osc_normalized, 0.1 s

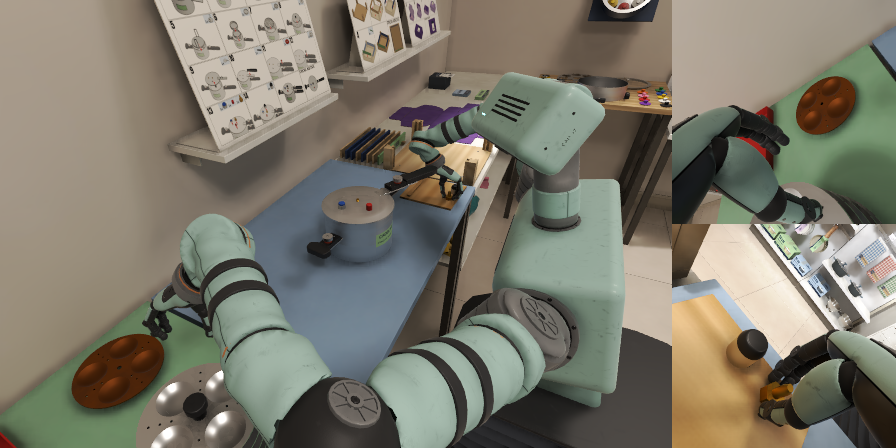R 369 -530 22, 0 0 -100, -100 -10 0, 18, tips 12 24 105, 20 54 106, 6 55 106. L 542 383 217, 0 0 -100, -91 -41 0, 59, tips 12 -4 104, 18 -75 105, 3 -76 105. Base. Camera 113 611 685, 44 -70 -56, -87 -49 -5

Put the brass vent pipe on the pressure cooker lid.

[0.000, 0.000, 0.000, 0.000, 0.000, 0.000, 0.94, 0.006, 0.032, -0.005, -0.005, -0.011, 0.001, -0.006, -0.011, -0.005, 0.000, 0.000, 0.000, 0.000, 0.000, 0.000, -0.47, 0.000, 0.000, 0.000, 0.000, 0.000, 0.000, 0.000, 0.000, 0.000, 0.000, 0.000, 0.000]
